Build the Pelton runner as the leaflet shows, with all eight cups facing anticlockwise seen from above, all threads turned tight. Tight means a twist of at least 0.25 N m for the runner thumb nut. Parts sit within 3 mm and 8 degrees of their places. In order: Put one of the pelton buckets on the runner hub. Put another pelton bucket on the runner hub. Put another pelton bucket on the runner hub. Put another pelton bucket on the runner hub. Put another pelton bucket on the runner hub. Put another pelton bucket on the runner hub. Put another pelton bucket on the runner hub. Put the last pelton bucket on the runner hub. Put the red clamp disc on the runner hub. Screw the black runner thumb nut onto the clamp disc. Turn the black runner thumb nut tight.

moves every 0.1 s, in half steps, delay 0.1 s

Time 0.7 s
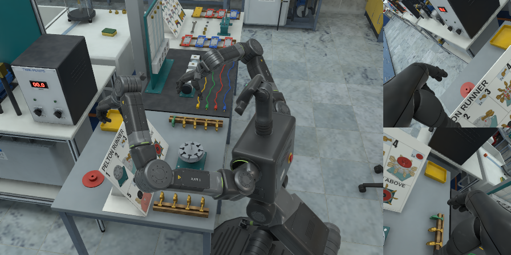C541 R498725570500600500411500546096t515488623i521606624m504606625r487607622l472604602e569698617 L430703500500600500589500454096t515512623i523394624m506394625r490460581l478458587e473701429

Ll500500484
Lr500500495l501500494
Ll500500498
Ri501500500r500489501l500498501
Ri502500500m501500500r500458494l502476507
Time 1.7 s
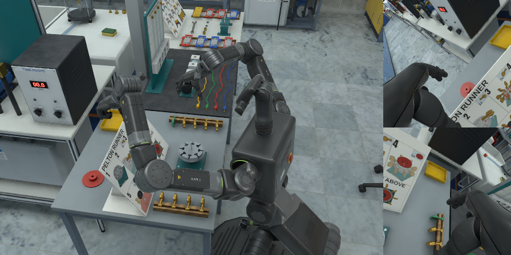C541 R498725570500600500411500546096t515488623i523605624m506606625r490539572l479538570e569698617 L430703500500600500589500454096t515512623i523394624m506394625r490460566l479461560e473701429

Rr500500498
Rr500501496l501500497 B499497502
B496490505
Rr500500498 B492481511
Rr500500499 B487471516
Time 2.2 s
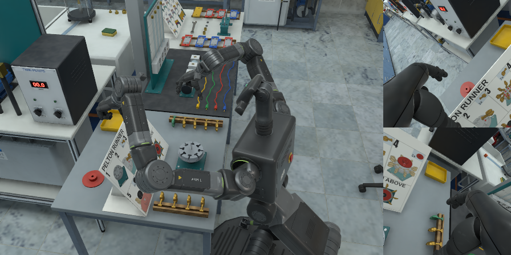C541 R499725570501600500411500545096t515488623i524605624m506606625r490540567l479539560e571699620 L431704500501600500589499455096t515512623i523394624m506394625r490460566l479461560e478701431

B484462521
B481454525
B479448529
B477443531
B476441533
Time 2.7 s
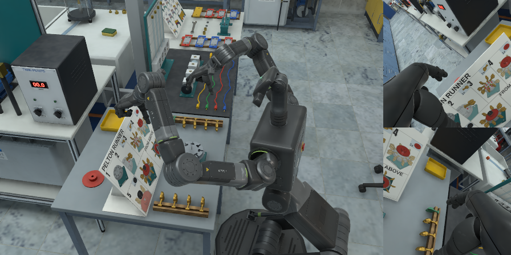C541 R513725580500600500407500537096t515488623i524605624m506606625r490540566l479539560e580699637 L452703504500600500593500464096t515512623i523394624m506394625r490460566l479461560e506701440

B475438535
B475438535
B476440533
B477443531
B479448529
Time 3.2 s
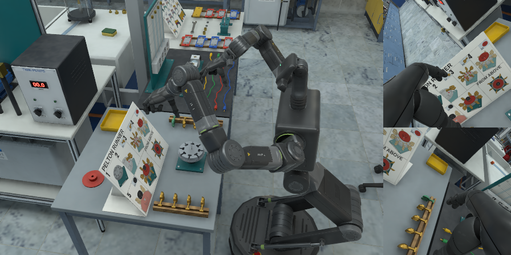C541 R528725594500600500403500526096t515488623i524605624m506606625r490540566l479539560e586698655 L476703511500600500597500475096t515512623i523394624m506394625r490460566l479461560e533701451

B482455525
B484463521
B487471516
B492481511
B496490506
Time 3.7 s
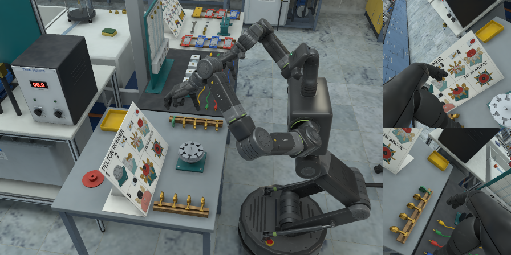C541 R538725606500600500401500517096t515488623i524605624m506606625r490540566l479539560e591698672 L494703519500600500599500483096t515512623i523394624m506394625r490460566l479461560e556701464

hold
hold
hold
hold
hold
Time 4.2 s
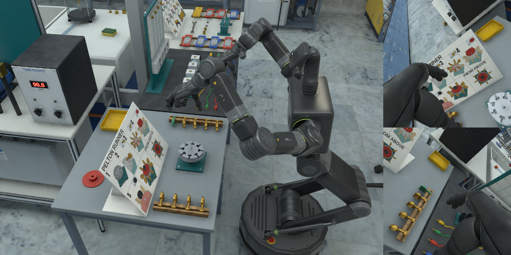C541 R538725606500600500401500516096t515488623i524605624m506606625r490540566l479539560e591698674 L495704519501600500599500485096t515512623i523394624m506394625r490460566l479461560e559701466

hold
hold
hold
R504504527t500503501i500494501m500497500 L513514518t500497501i501506501m500503500
R507508556t500509501i500488501m500491500 L523532538t500491501i501512501m500509500
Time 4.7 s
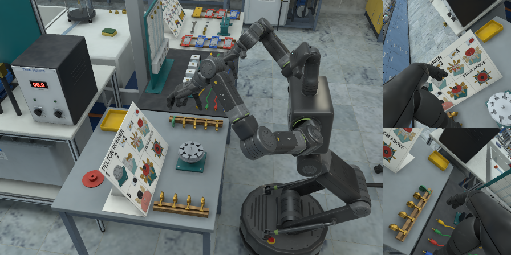C541 R538725607500600500401500516096t515488623i524605624m506606625r490540566l479539560e591698674 L495703519500600500599500485096t515512623i523394624m506394625r490460566l479461560e559701466

R510514587t500512501i500486501m500488500 L532550561t500488501i500514501m500512500
R512518607t500512500i500488500m500488500 L540562578t500488500i500512500m500512500
R512522619t500511500i500489500m500488500e573554561 L543572585t500489500i500511500m500512500
R510522618t500513500i500489500m500488500e579554555 L544572583t500487500i500511500m500512500e482508521
R512520615t500514500i500489500m500488500e575554546 L544572583t500486500i500512500m500512500e479506529
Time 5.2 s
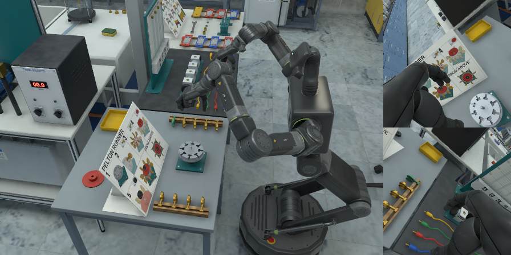C541 R540730630500600500401500516071t515503624i524587626m506591625r490540566l479539560e605710689 L504718536500600500599500485071t515497624i524413626m506409625r490460566l479461560e556705467

R512520607t500512500i500495500m500489500e568550534 L544572580t500488500i500505500m500511500e477504535
R508516584t500503500i500496500m500495500 L544574580t500497500i500504500m500505500e473508547
R505508555t500502500i500498500m500496500 L543574582t500498500i500502500m500504500e470510554
R503502528t500501500i500497500 L544574580500502500500t500499500i500503500
R502500511t500509499i500494499m500495499r500501498l500500498 L544574580t500491499i500506499m500505499r500499498l500500498
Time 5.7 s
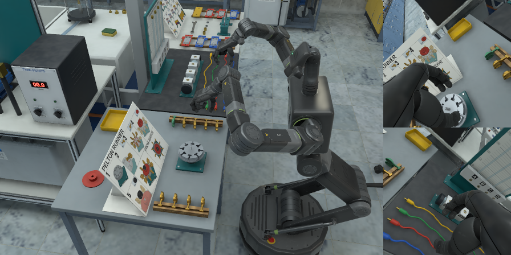C541 R542735657500600500401500516045t515516624i524576626m506577625r490540566l479539560e621722697 L516741561500600500599500484045t515484624i524424626m506423625r490460566l479461560e547708481

Rt500501500i500499500m500499500r500501500l500500499 L544572580t500499500i500501500m500501500r500499500l501500500
Ri500501500r500500501 L544572580i500499500
Rt500497500r500500501l500500501 L541574576500500500500t500503500r500500501l500500501e480516587
Rt500499500 L541576574t500501500
L533578559i500499500
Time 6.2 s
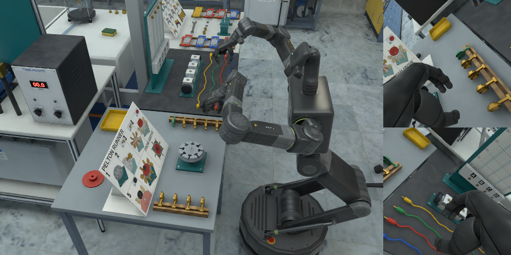C541 R542735657500600500401500516042t515518624i524575625m506575625r490540566l479539559e621722697 L526759581500600499599500484041t515482624i524426625m506425625r490459566l479461560e541712498

L525580542
L515570524
L508548510
L504528500
L502512497e501498503
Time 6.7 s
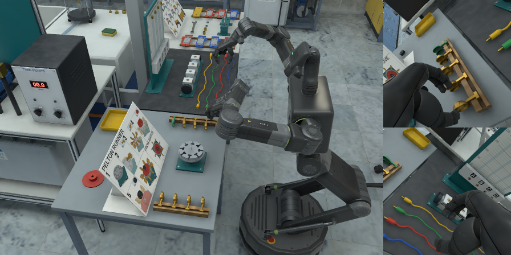C541 R542735657500600500401500516042t515518624i524575625m506575625r490541566l479539560e621722697 L531778592500600499599500484042t515482624i524425625m506425625r490459566l478461560e538721511

Le502494504
L501496498
hold
L501498498
hold
hold
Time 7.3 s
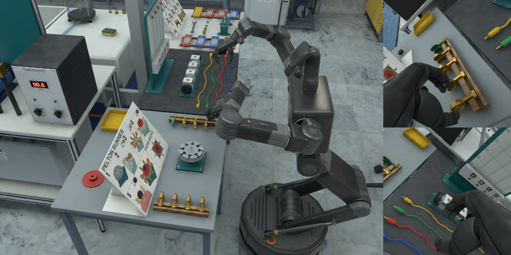C541 R542735657500600500401500516042t515518624i524575625m506575625r490541566l479539560e621722697 L531780592500600499599500484042t515482624i524425625m506425625r490459566l478461560e538721511

R503496495 L502496497
R503494495 L503496495
hold
R502496497
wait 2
L502520497t500495500i500505500m501505500
L502544494
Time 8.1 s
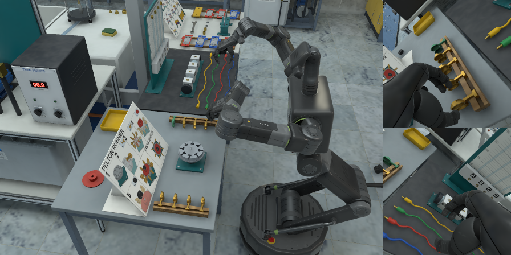C541 R542735657500600500401500516042t515518624i524575625m506575625r490541566l479539560e621722697 L532780592500600499599500484042t515482624i524425625m506425625r490459566l478461560e538721511

L502554494i500505500m500505500
L500546496502500501500t500496500i500505500m500505500
L501526498i500505500m500505500
Lt500496500i500505500m500505500
Lt500496500i500505500m500505500
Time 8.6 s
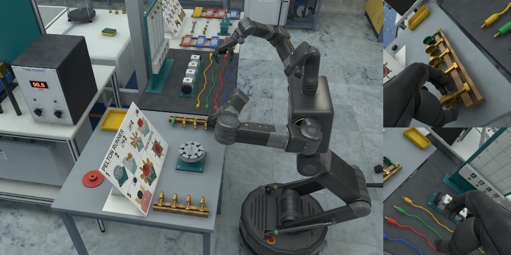C541 R542735657500600500401500516042t515518624i524575625m506575625r490541566l479539560e621722697 L531791591500600500599500484028t515475624i524433625m506433625r490459566l478461560e537728511

L502498497t500496500i500505500m500505500
Lt500496500i500505500m500505500
Lt500496500i500506500m500505500
Lt500496500i500506500m500505500
Lt500496500i500506500m500505500
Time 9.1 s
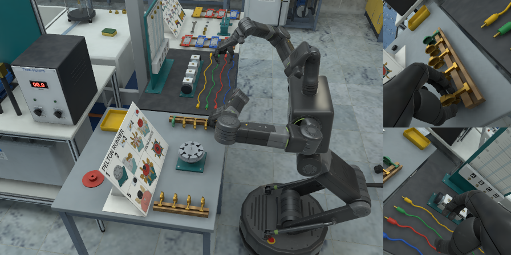C541 R542735657500600500401500516042t515518624i524575625m506575625r490541566l479539560e621722697 L532791591500600500599500484013t516469624i524441626m506441626r490459566l478461560e537728511

Lt499496500i500506500m500506500
Lt499495500i500503500m500506500
Lt500497499i499503499m500502499
Lt501491497i498505497m499503497r500500498l500500498
Lt501486495i498508497m499506496r500500497l501500497
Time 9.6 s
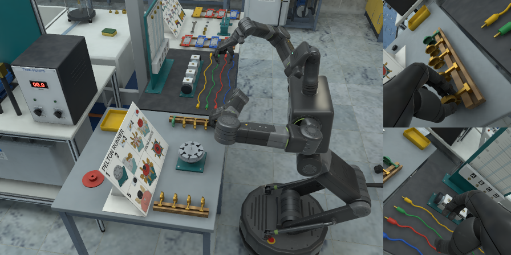C541 R542735657500600500401500516042t515518624i524575625m506575625r490541566l479539560e621722697 L531791591500600500599500484007t515467625i524445626m507445626r490459566l478461560e537728511

Lt501486495m499507496
Lt501486495m499508496r500500497l501499497
Lt501487496r500500497
L501494498i498508497l501500498
L501474498m500508496r500500497l500500498
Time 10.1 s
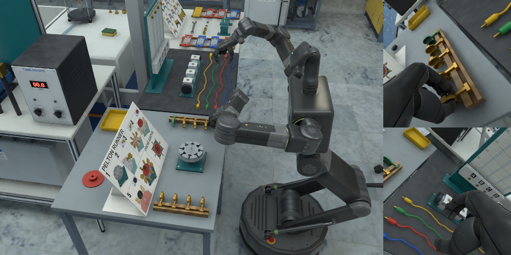C541 R542735657500600500401500516042t515518624i524575625m506575625r490541566l479539560e621722697 L532791591500600500599500484005t516465624i524446626m506445626r490460562l479460556e537728511

L499450494500502500500e505466492
L490428482500506500500i499507497r499500497l500500498
L478420464500512500500t500488496i499505498m500507497r499499497l500499498
L463422443501520498500t500487496i499505498
L453428429501526498500t501486495m499508496l500499499
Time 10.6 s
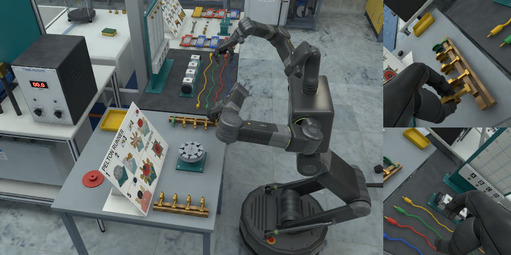C541 R542735657500600500401500516042t515518624i524575625m506575625r490541566l479539560e621722697 L529778588500600499598500479004t516466624i524447625m506445626r490460558l479460553e538720505

L446436421501530498500r500499499l500499499
L443442418500532500500e529496395
L439454413500532500500e534504403
L435468409500532500500i499506498r500498499e536516407
L433480405501530498500
